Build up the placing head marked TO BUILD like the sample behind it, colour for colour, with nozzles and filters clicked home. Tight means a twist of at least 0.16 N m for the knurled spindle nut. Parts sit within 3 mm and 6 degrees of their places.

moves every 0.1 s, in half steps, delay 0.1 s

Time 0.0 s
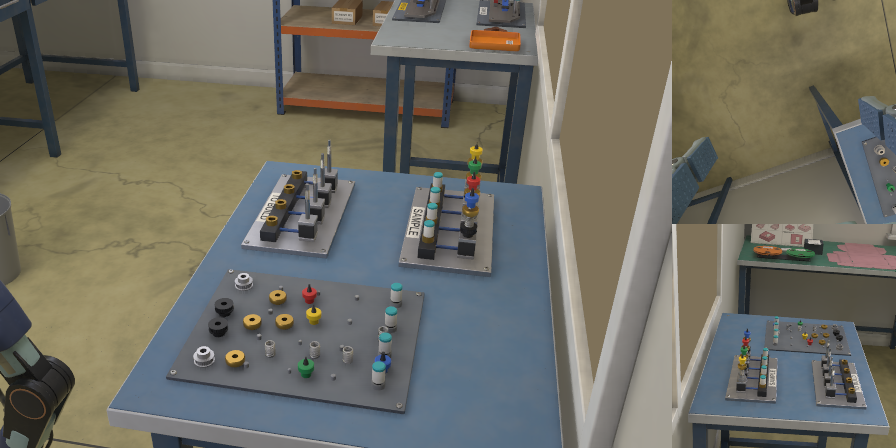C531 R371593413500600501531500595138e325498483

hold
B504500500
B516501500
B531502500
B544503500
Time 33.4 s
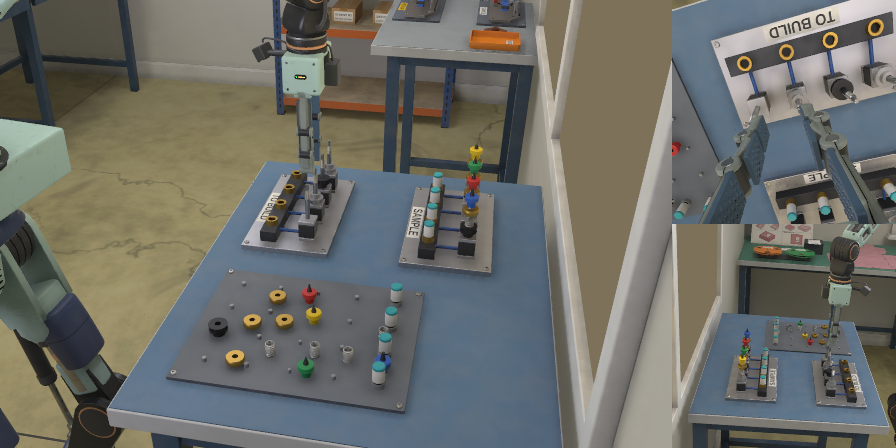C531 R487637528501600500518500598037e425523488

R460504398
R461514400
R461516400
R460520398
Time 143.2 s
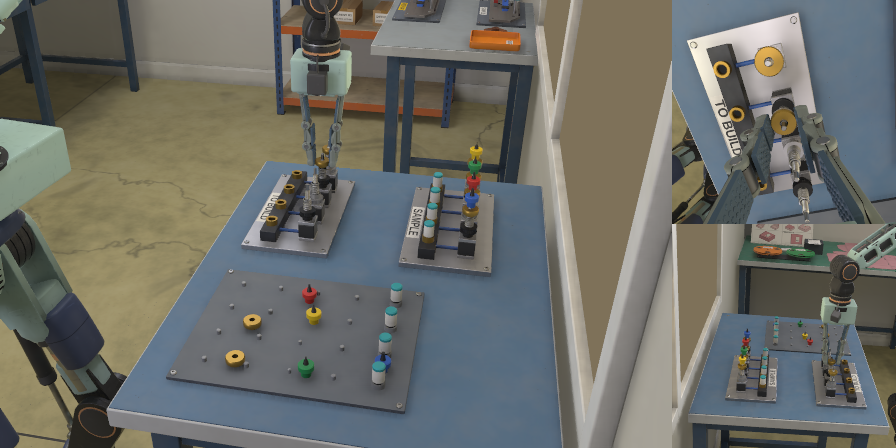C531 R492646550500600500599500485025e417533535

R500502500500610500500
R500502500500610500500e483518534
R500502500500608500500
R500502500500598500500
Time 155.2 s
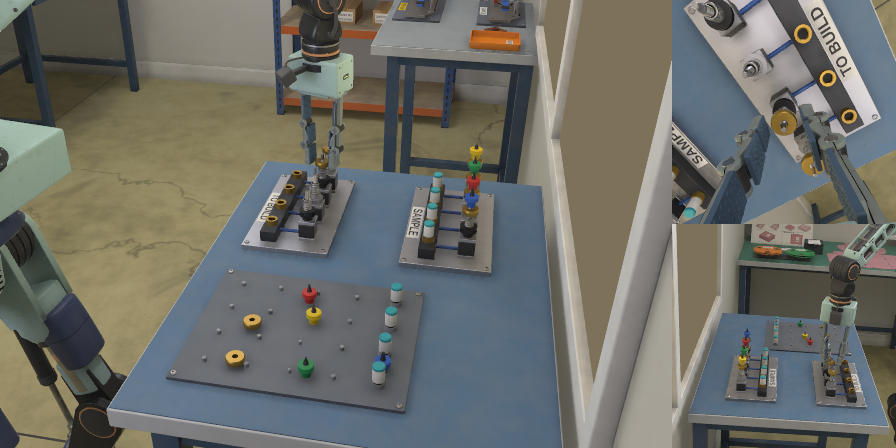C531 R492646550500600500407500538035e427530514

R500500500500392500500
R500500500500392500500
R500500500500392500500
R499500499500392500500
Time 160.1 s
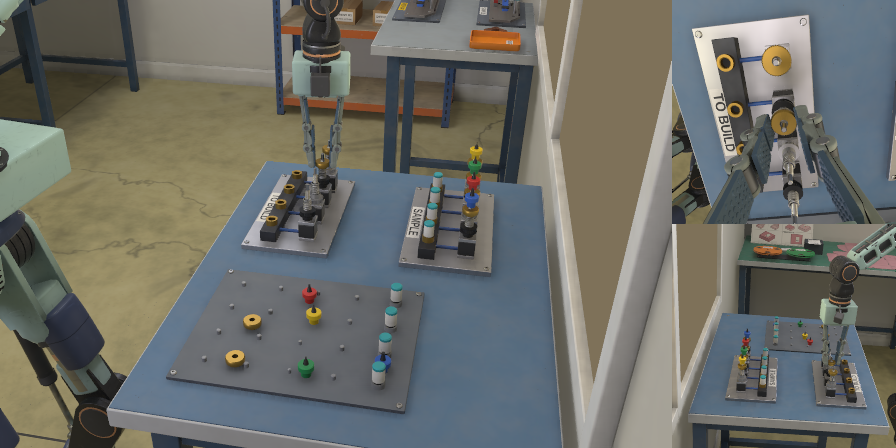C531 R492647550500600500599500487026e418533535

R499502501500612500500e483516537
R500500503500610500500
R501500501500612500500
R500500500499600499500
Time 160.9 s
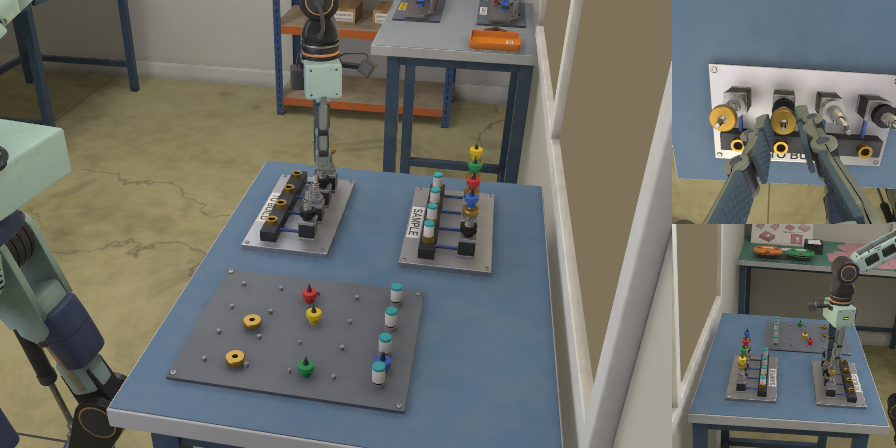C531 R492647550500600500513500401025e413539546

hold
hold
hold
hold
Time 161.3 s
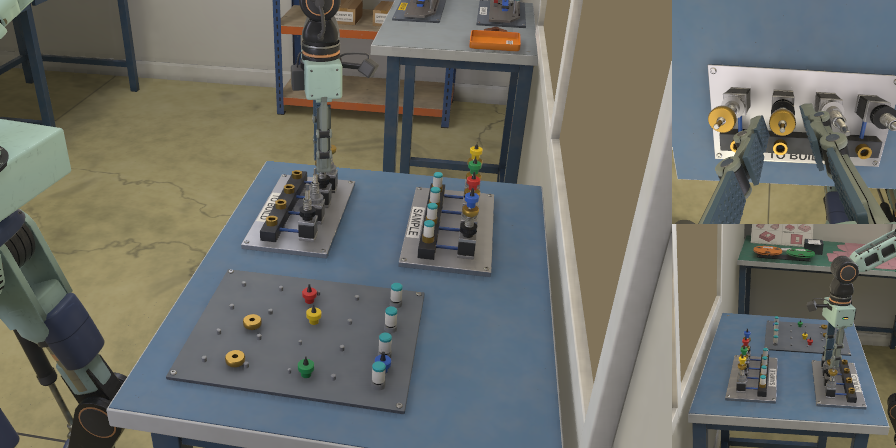C531 R492647550500600500513500401037e413539546

hold
R500478500
R499456496500496500500
R493444473500468500500e483462480
R487446445500438500500e483448463
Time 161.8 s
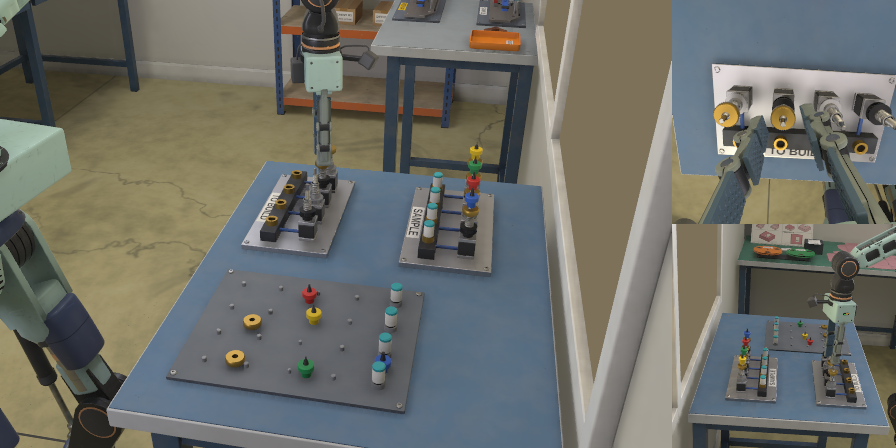C531 R492642550500600500514500401037e412536545

R481464417500424500500
R475488400499422501500
R474506393499422501500
R474512393499422501500
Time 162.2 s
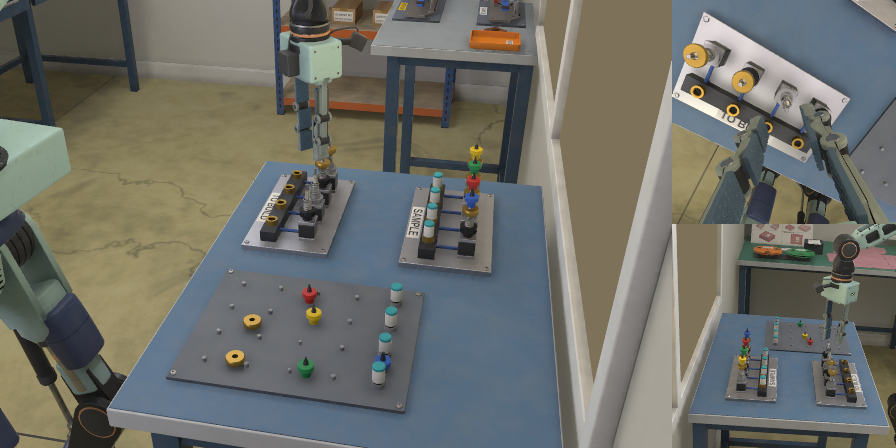C531 R488634533500600500562500421037e409525534

R472516394499422501500
R474520396499422501500
R474522396500422500500
R474524396500422500500
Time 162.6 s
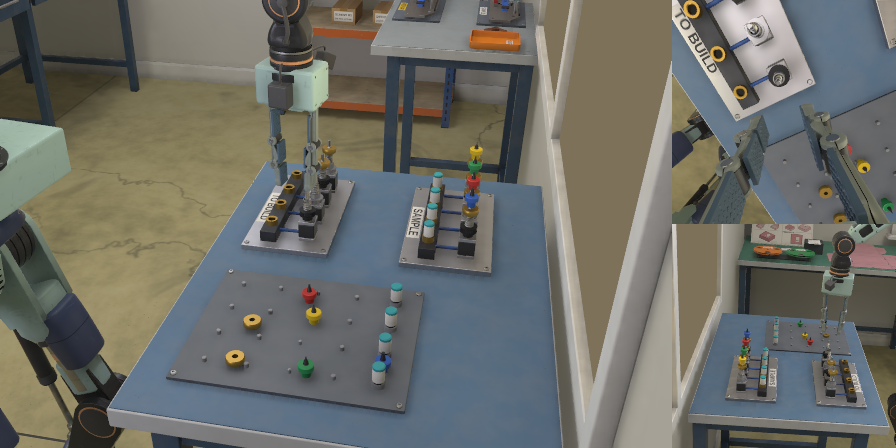C531 R482638510500600500595500470037e411517520

R474526396499422501500
R475528397499424501500
R475532397499422501500
R475534400500422500500
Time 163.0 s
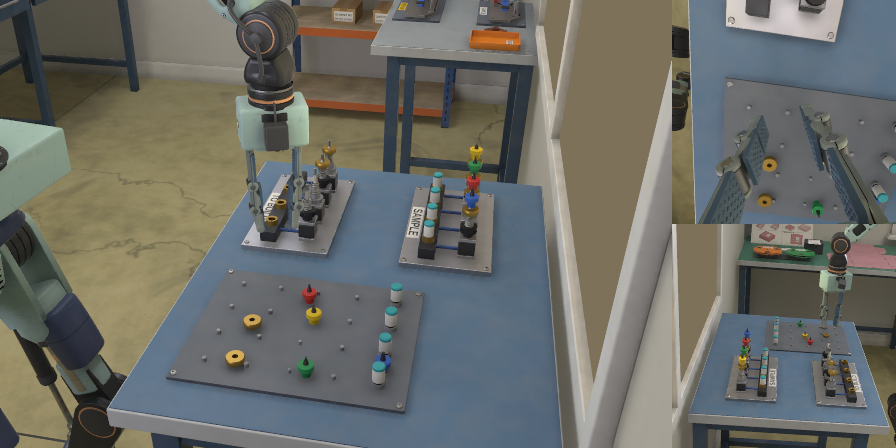C531 R476644487500600500596500528037e413515504

R474538404499422499500
R478540411499422499500
R483538435499422501500
R490532459499428501500
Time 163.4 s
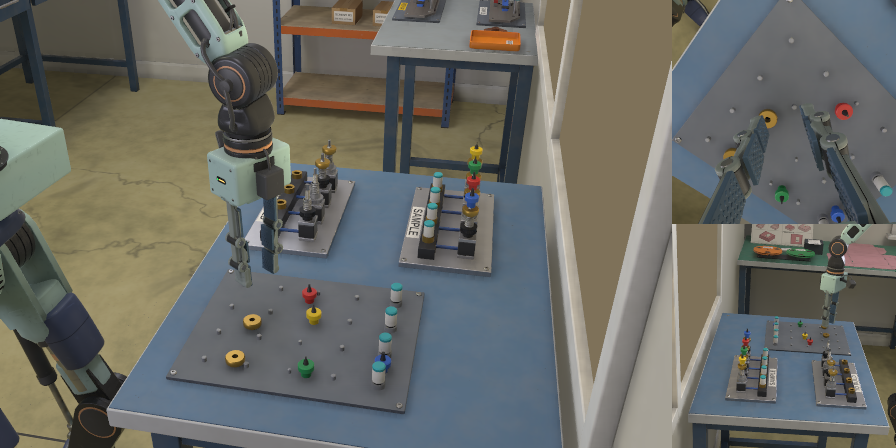C531 R471651469500600500570500572037e417516488

R497518483499456499500
R499506496500484500500
hold
hold
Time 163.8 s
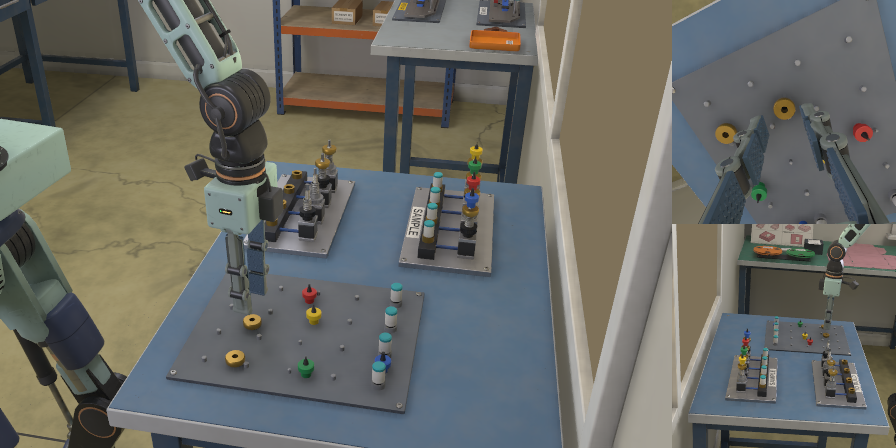C531 R469657461500600500534500594037e418518481

R500506500
R499516501
R500526503
R500532500
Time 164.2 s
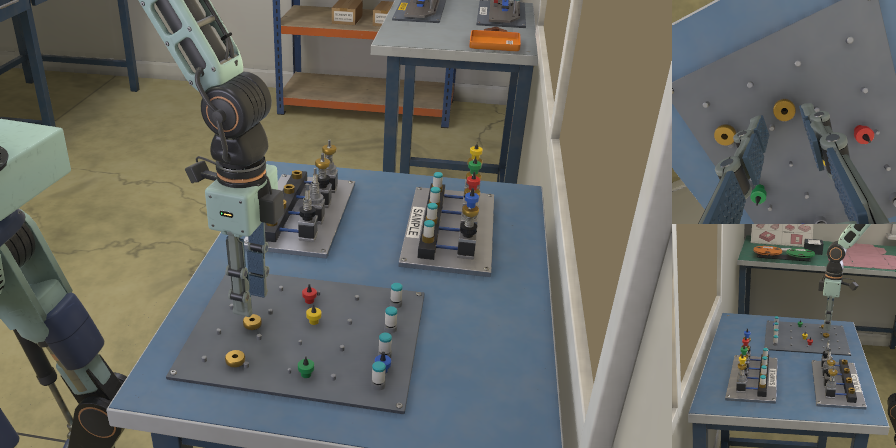C531 R469658461500600500534500594037e420519481

R500532500
R500528500
R500520500
R500514500
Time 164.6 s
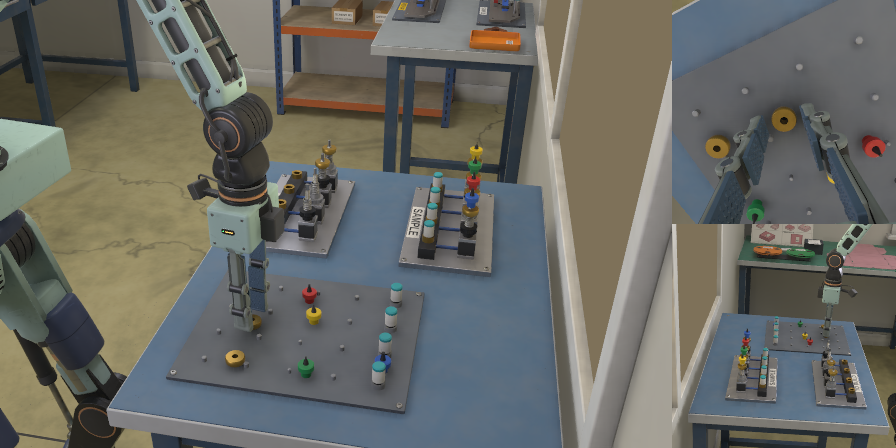C531 R469665461499600500534500594037e423523480

hold
hold
hold
hold
R500500500500500500482
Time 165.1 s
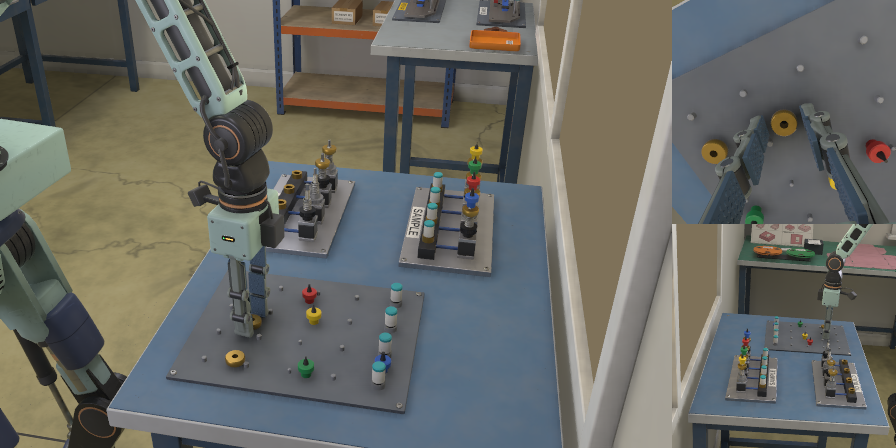C531 R469667461500600500534500594037e424524480

hold
hold
hold
hold
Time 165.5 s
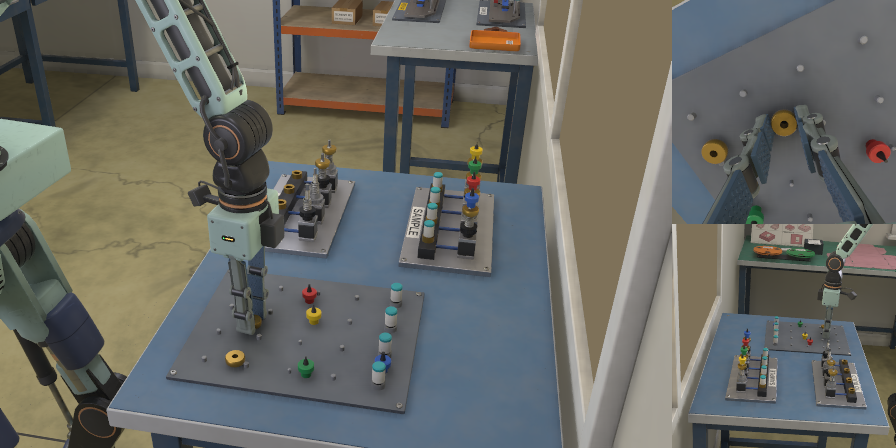C531 R469667461500600500534500594026e424524480

hold
R500500500500500500491
hold
hold
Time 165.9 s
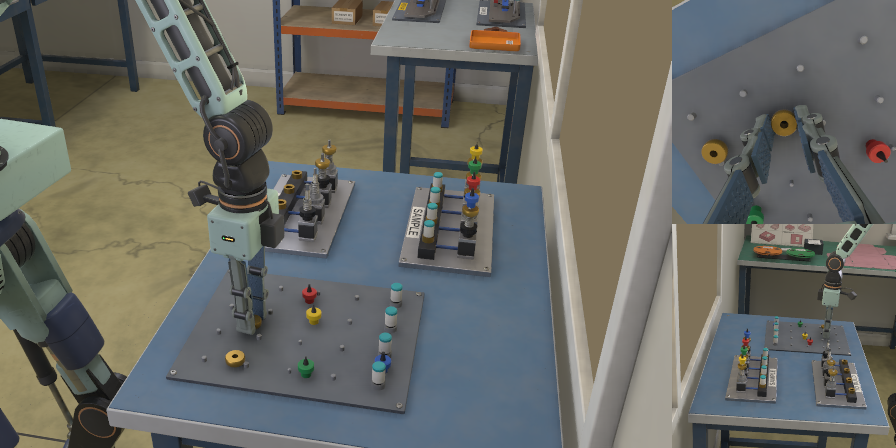C531 R469667461500600500534500594025e424524480

hold
hold
R500488500
R501474504500494500500
R504460518500460500500
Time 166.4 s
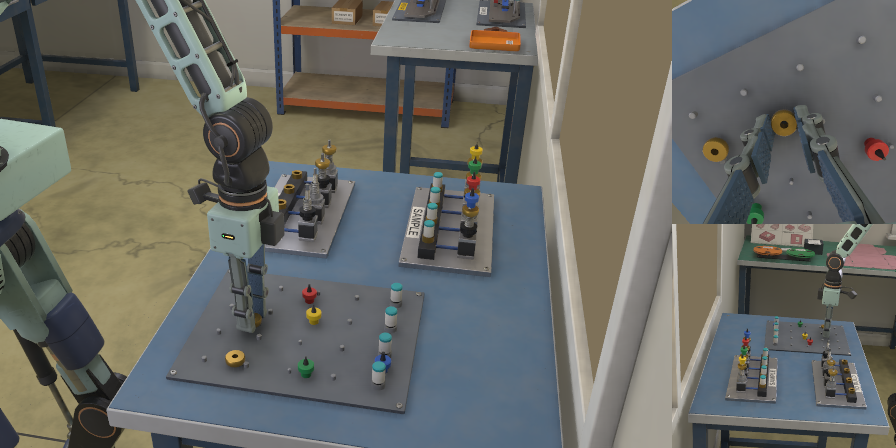C531 R469665461500600500533500594025e424523480

R509454534500426500500e473474510
R514454548500412500500e473476513
R517458562500410500500e477480509
R519460566499408501500e480484506
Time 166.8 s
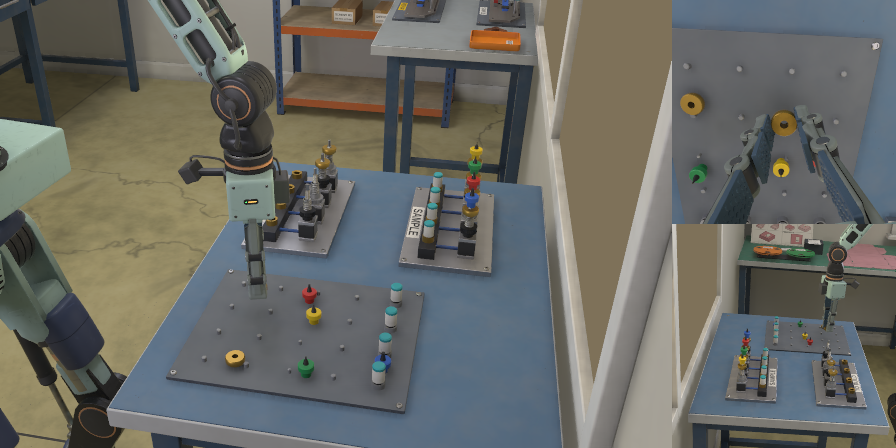C531 R471655470500600500479500598025e418518482

R519464569500408500500e484488504
R519468569500408500500
R519468569501408499500
R519468569500410500500
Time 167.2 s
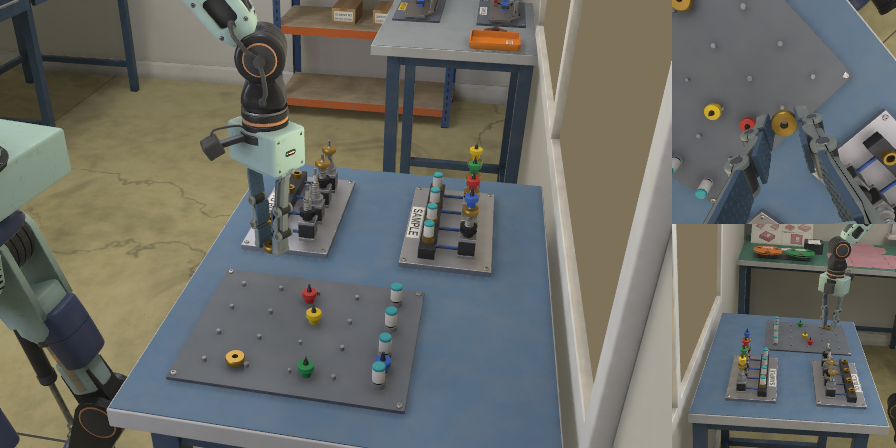C531 R475647485500600499420500561025e415515483

R519470572500410500500
R520472573500410500500
R519476572501408501500
R519476572501408501500
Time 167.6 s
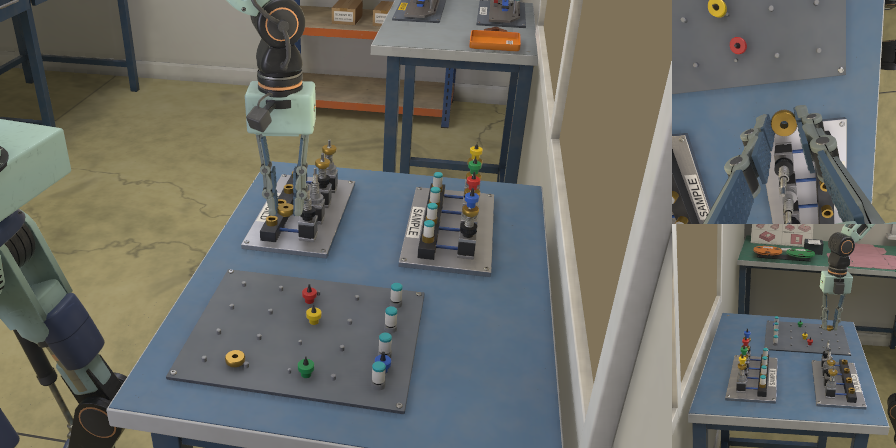C531 R480641500500600499400500495025e414514484

R519476572501408499500
R520478573501408499500
R520482573500410500500
R520486573500410500500
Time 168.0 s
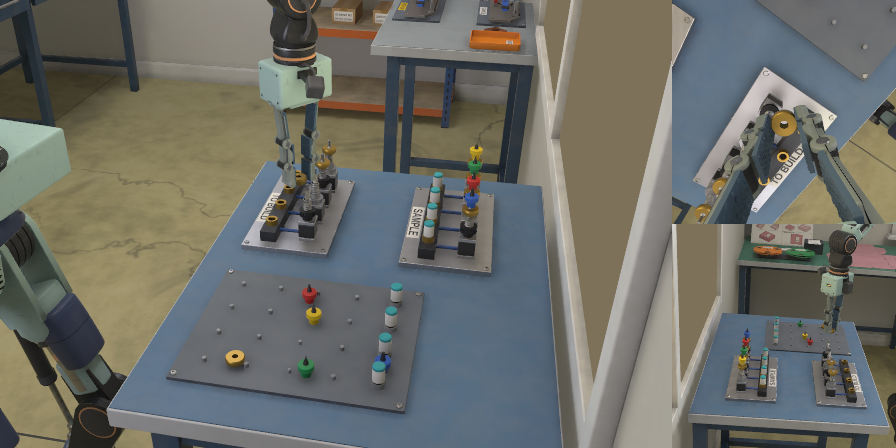C531 R484636516500600500427500431025e418517485

R519490575501408499500
R517498568501408499500
R516508558500408500500
R510516538500408500500
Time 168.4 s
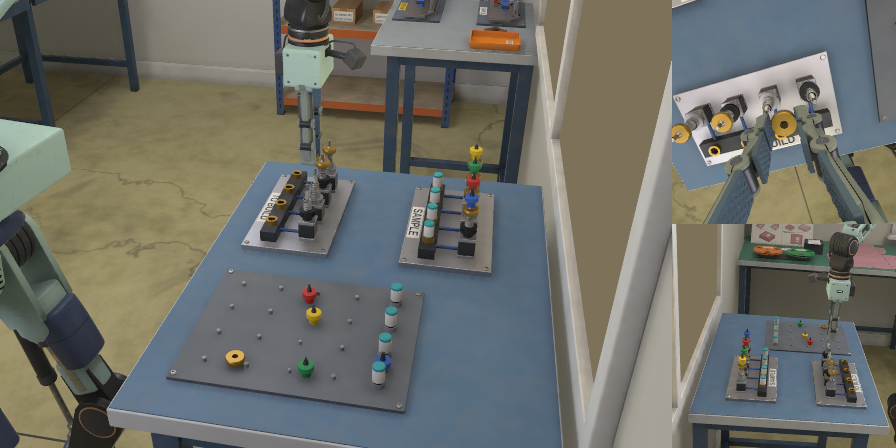C531 R489635532500600500489500401025e425523486

R506518520501414499500
R501512507501448499500
hold
R499500501500498500500
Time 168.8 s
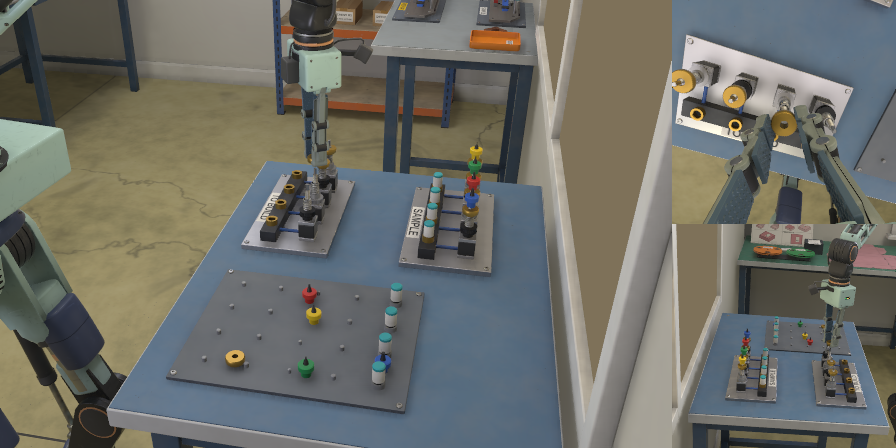C531 R490638536500600500538500407025e430529485

hold
R501500499
R500506500
R500512500
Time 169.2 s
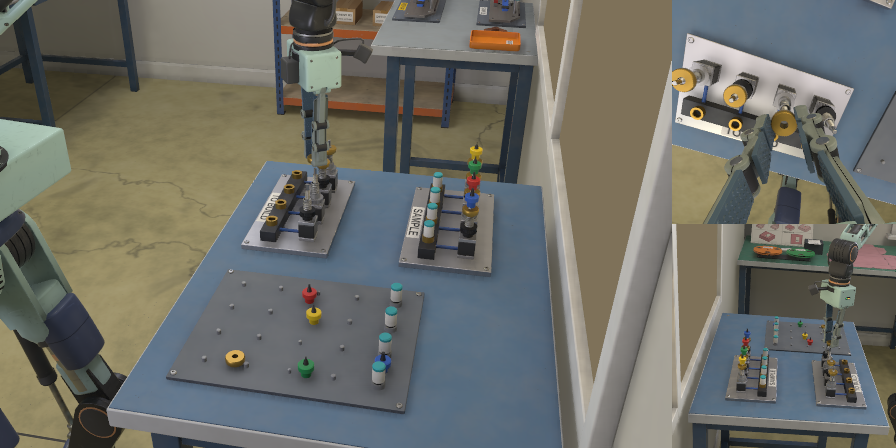C531 R490638536500600500538500407025e430529485

R500514500
R500514500
R500516500
R500518500
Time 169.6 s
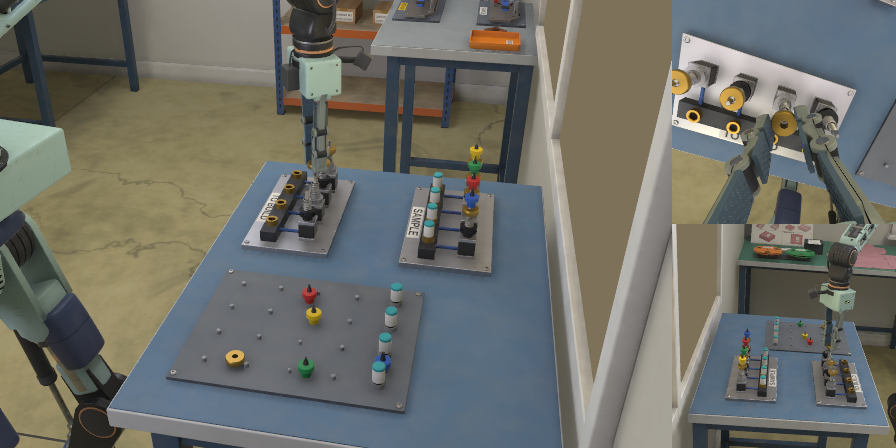C531 R490641536500600500538500407025e431530485

R500520500
R500518500
R500514500
R500510500
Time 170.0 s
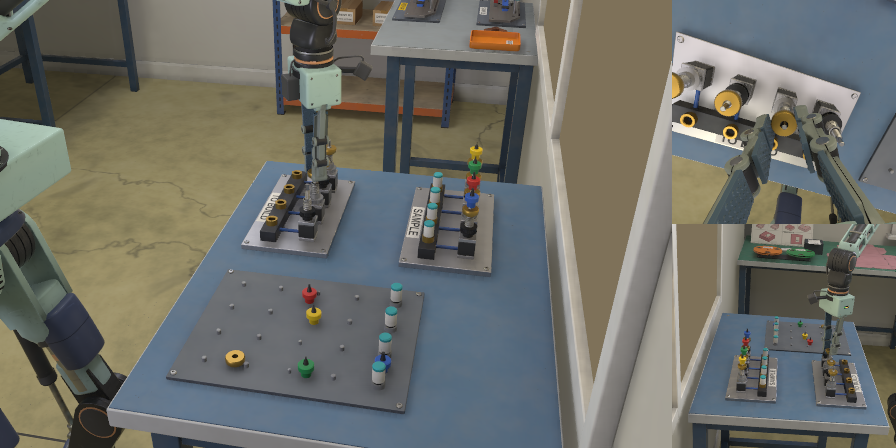C531 R490645536500600500538500407025e432532485

R500506500
hold
hold
R500504500500546500500
R500504500501592501500
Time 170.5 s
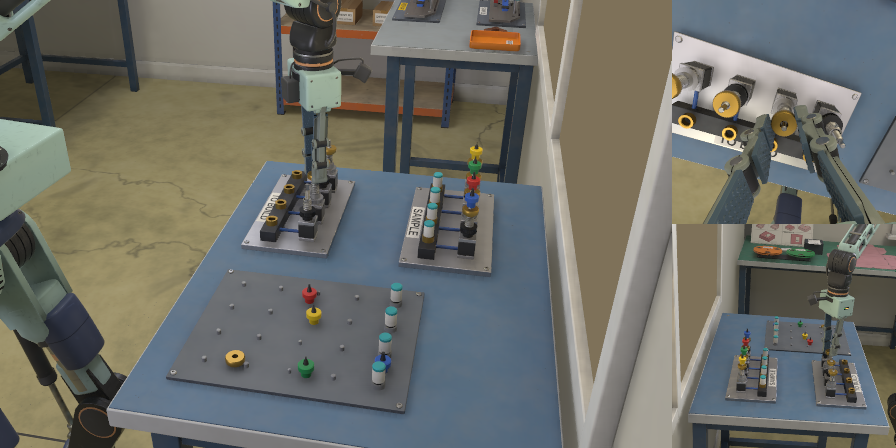C531 R490646536500600500538500407025e433532486

R500504500500608500500
R500504500500610500500
R500504500501612501500
R501504501500612500500
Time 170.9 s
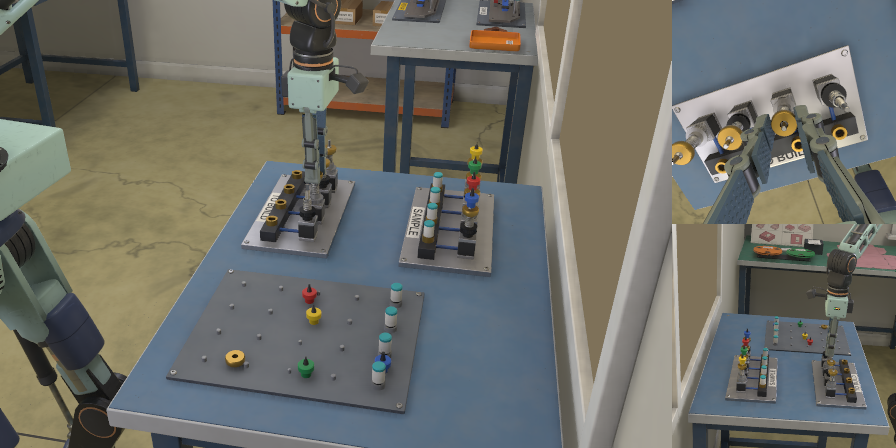C531 R490646536500600500465500406025e430529491

R501504501500610500500
R501504501501610499500e485488538
R501504501501610499500
R501504501500610500500
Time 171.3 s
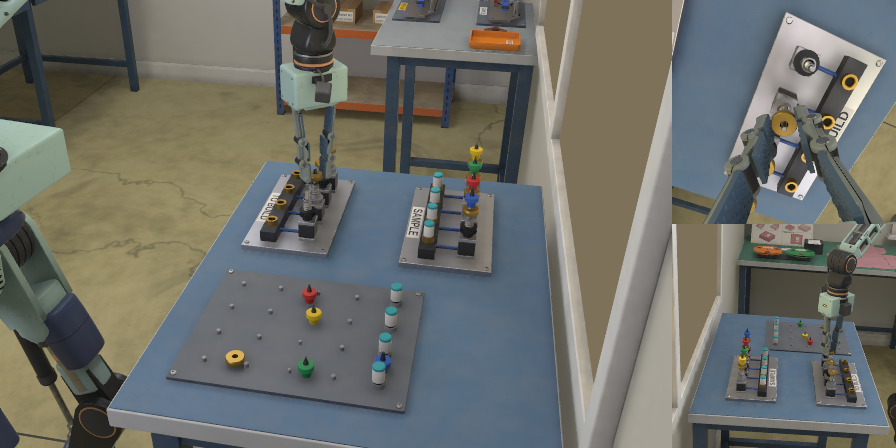C531 R490646536500600500411500454025e427527499

R501504501500610500500
R501504501501610499500
R501504501500610500500
R501504501500610500500
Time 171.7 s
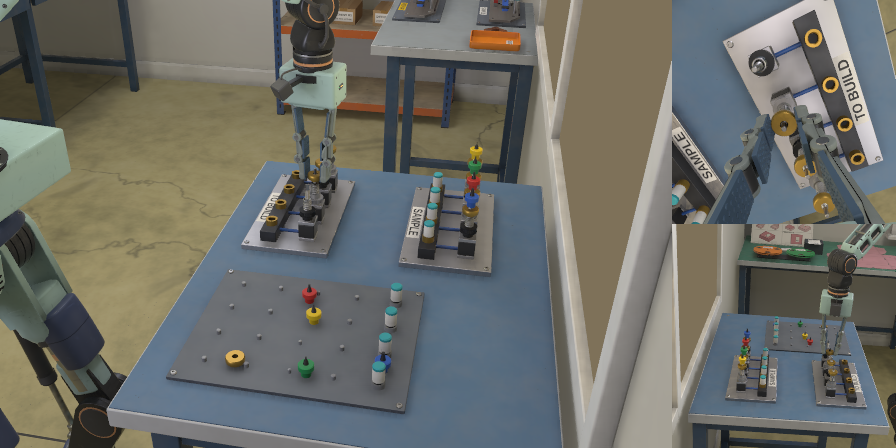C531 R489646536500600500410500544025e425525506

R501504501501610499500
R501504501501610499500
R503504500500608500500
R503504500500610500500
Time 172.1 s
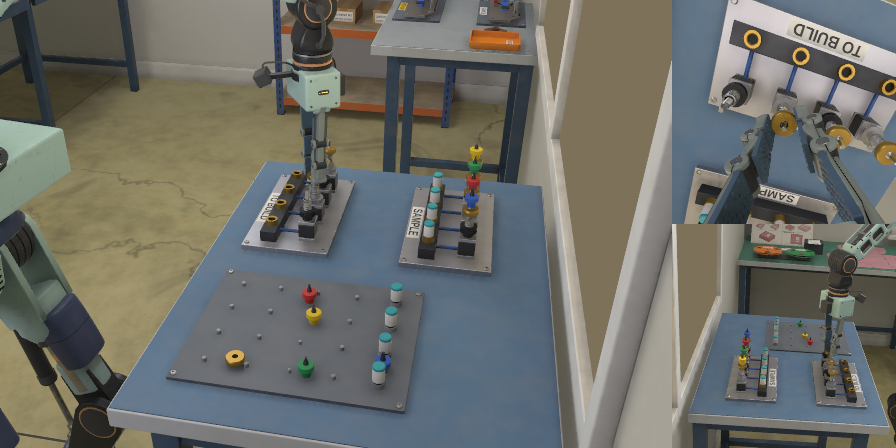C531 R489646536500600500471500596025e422525513

R503504500501610499500
R503504500501612499500
R503504500501612499500
R503504500501610499500
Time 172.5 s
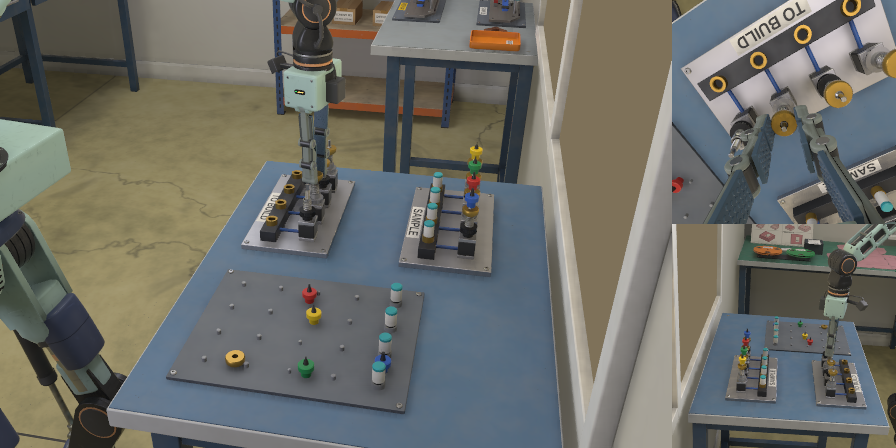C531 R489646536500600500551500586025e420525520

R503504500501610499500
R501504499501610499500e488510538
R501504499501610499500
R501504499500612500500
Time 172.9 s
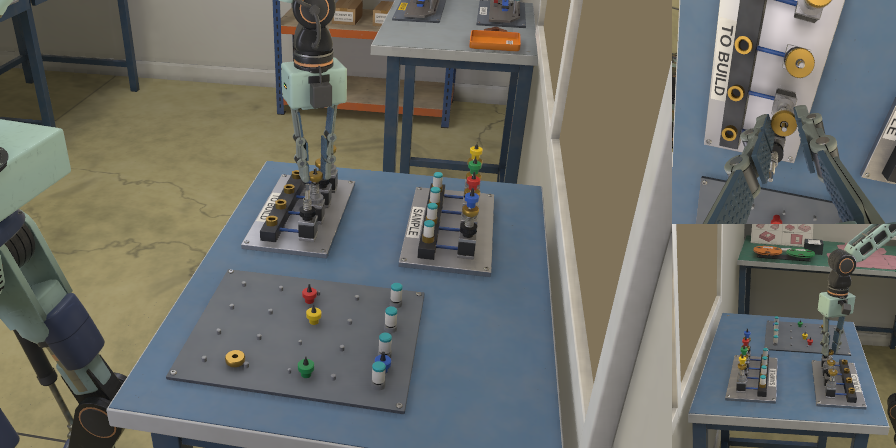C531 R490646536499600500598500521025e418527527

R501504499500612500500
R501504499499610499500
R501504499500610500500
R501504499500610500500
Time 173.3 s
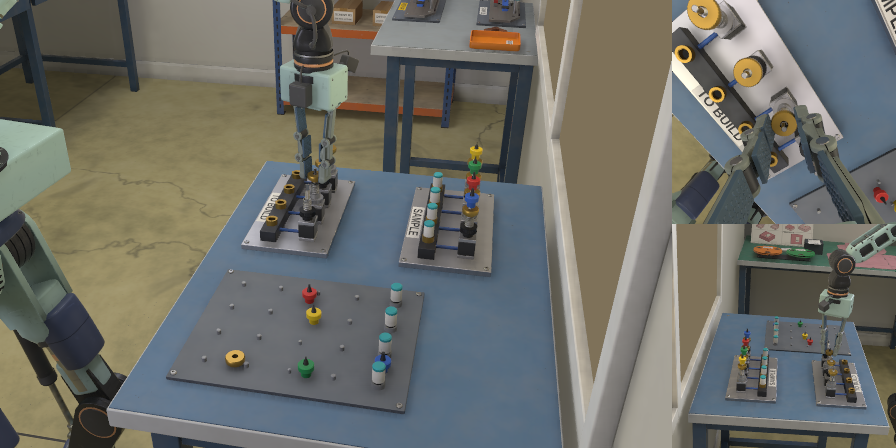C531 R490646536500600500581500442025e415530534

R500504500500610500500
R500502500500604500500
R500502500500564500500
R500502500500524500500
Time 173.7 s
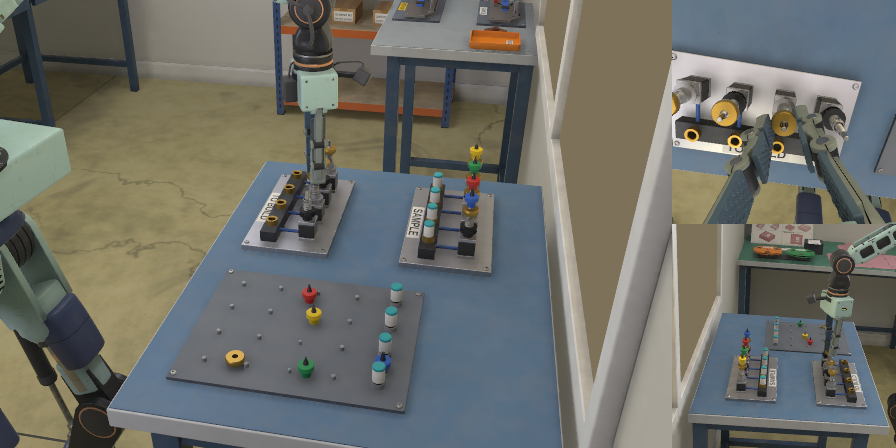C531 R490646536500600500514500401025e413533541

R500502500500504500500
hold
R500502500500500500510
hold
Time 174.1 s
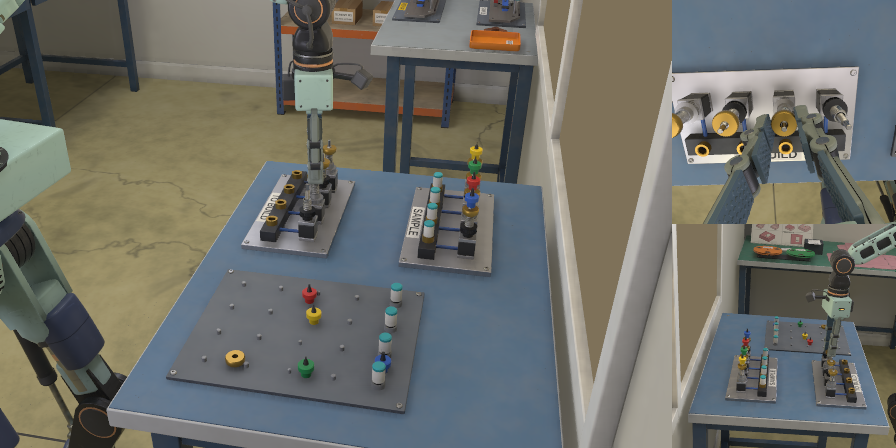C531 R490646536500600500504500400025e413534542

hold
hold
R500500500500492500500
R500500500500454500500
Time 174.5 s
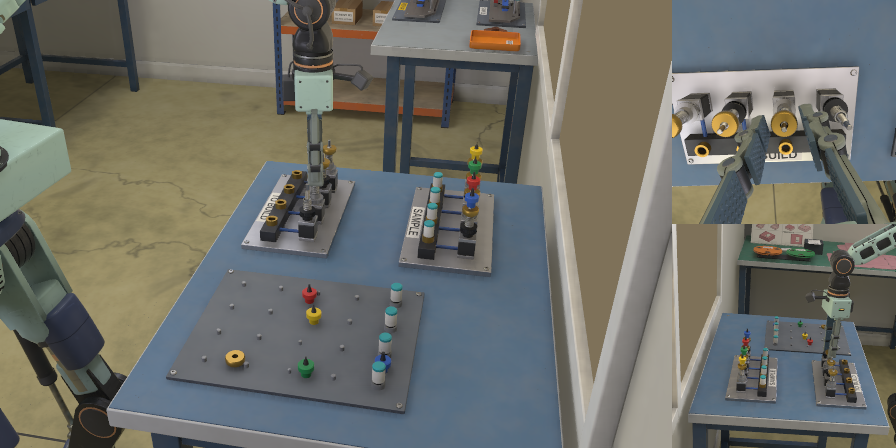C531 R490646536500600500504500400035e413534542

R500500500500412500500
R501500499500394500500
R500500500500392500500
R500500500500392500500
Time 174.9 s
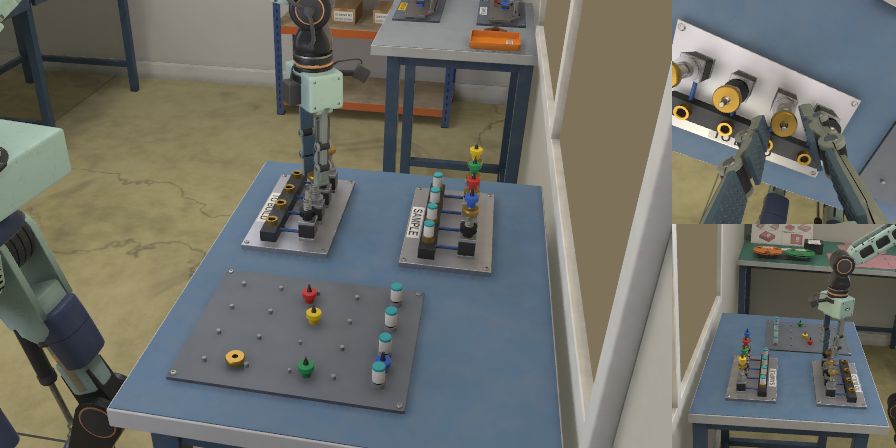C531 R490646536500600500555500417035e414531537

R500500500500392500500e508488474
R501500499500392500500
R500500500499390499500
R500498500500390500500
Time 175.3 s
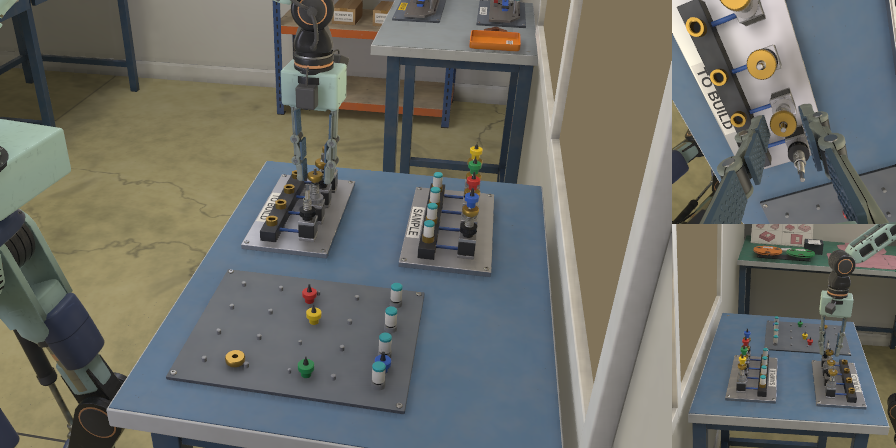C531 R490646536500600500599500484035e417528530

R500500500500392500500
R500500500500392500500
R499500501500392500500
R500500500500392500500
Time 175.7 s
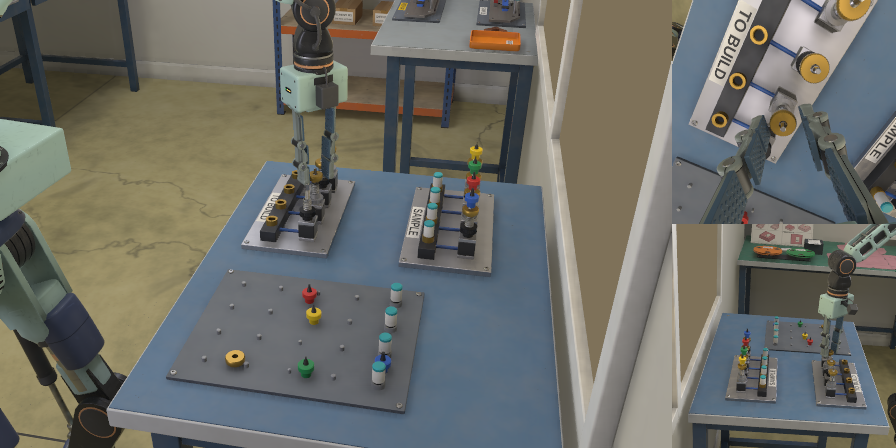C531 R490646536500600500584500554035e419526523

R500500500499392501500
R500500500500390500500
R500500500500392500500
R500500500500392500500
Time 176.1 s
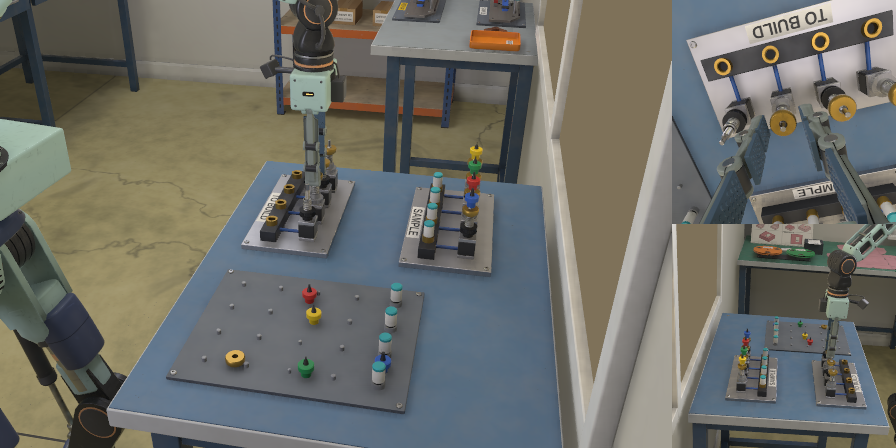C531 R490646536500600500506500600035e421525516

R500500500500392500500
R500500500500392500500
R500500500499392499500
R500500500499394499500
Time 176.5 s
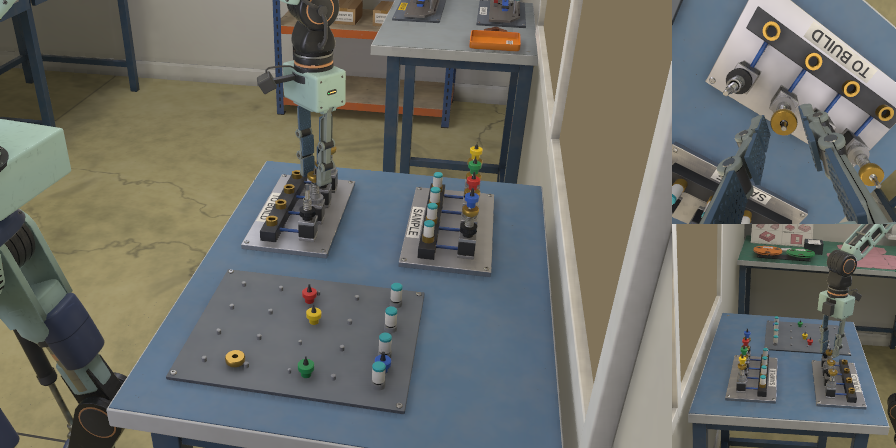C531 R490646536500600500430500572035e424525509

R500500500500392500500e511504474
R500500500500392500500
R500502500500392500500
R499502499499392501500
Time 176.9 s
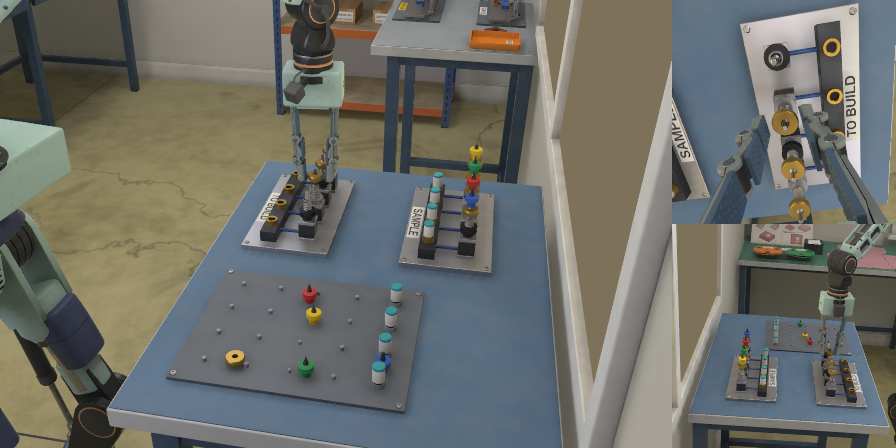C531 R490646536501600500400501498035e426526502

R500500500500392500500
R500498500500392500500
R500500500500392500500
R501502501500390500500
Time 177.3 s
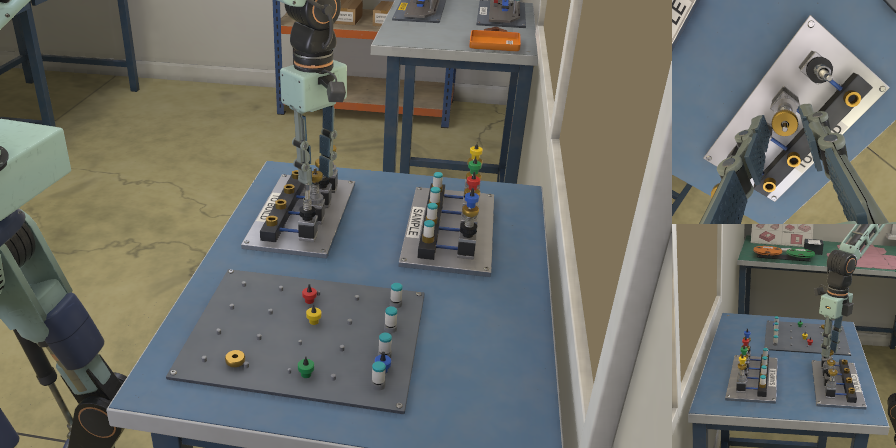C531 R490646536500600500434500425035e429528495

R500500500500392500500
R500500500500392500500
R500500500500400500500
R500500500501438499500
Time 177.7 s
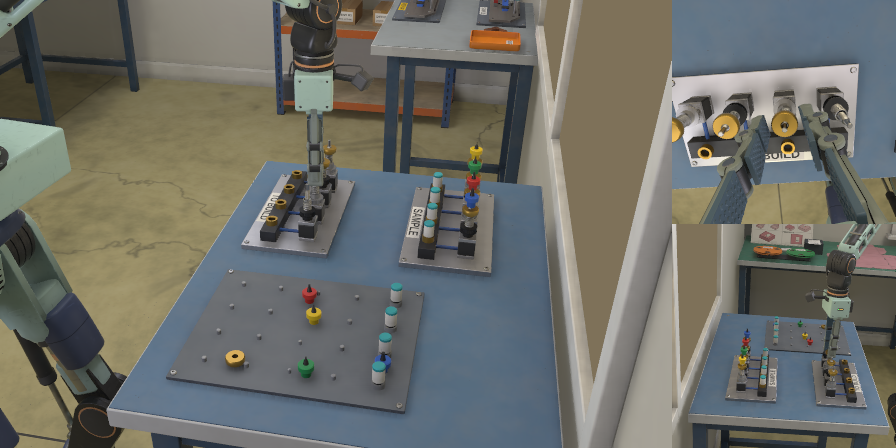C531 R490646536500600500511500401035e432531488

R500500500501478499500
hold
hold
hold
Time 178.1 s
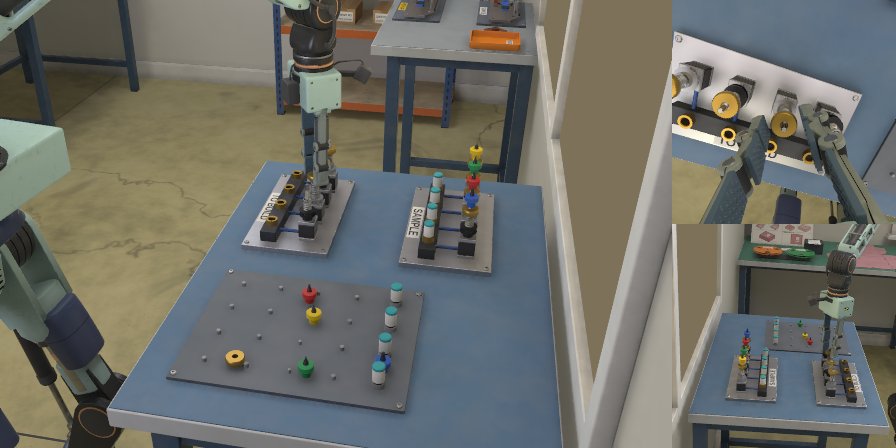C531 R490646536500600500538500408035e433532485

hold
R499500501
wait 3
R500500500500500500484
hold
hold
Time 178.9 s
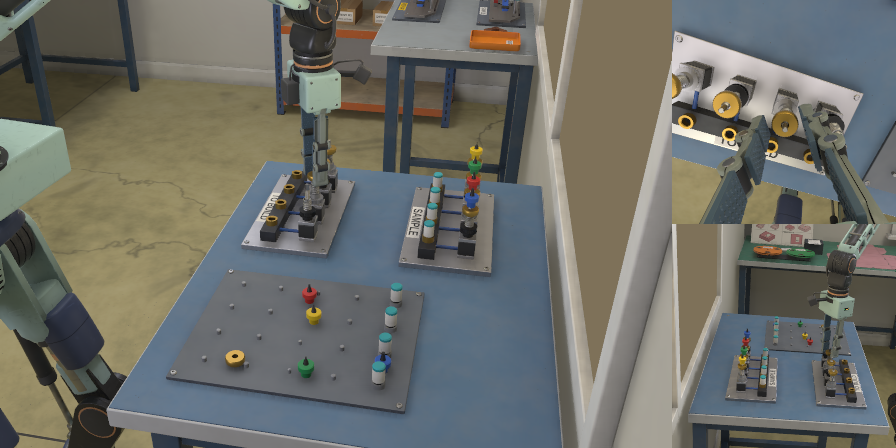C531 R490646536500600500538500408033e433532486

hold
hold
hold
R499500501500526500490
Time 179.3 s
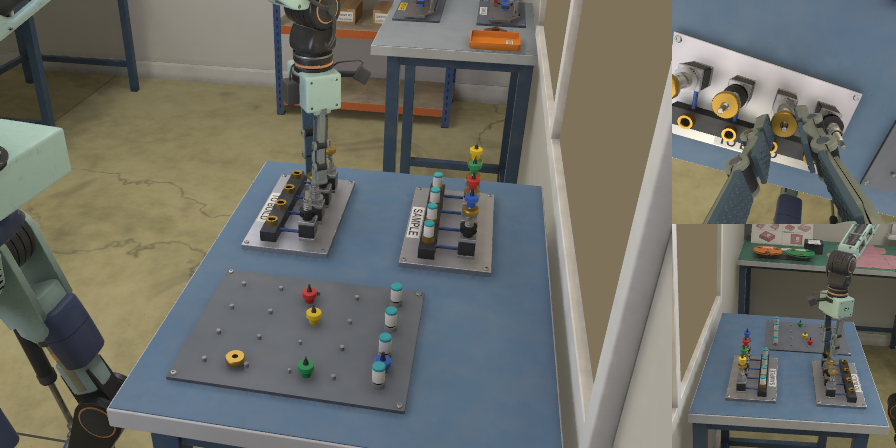C531 R490646536500600500538500408025e433532486

R499500501500570500500
R499500501500598500500
R499500501501606501500
R499500501501608501500
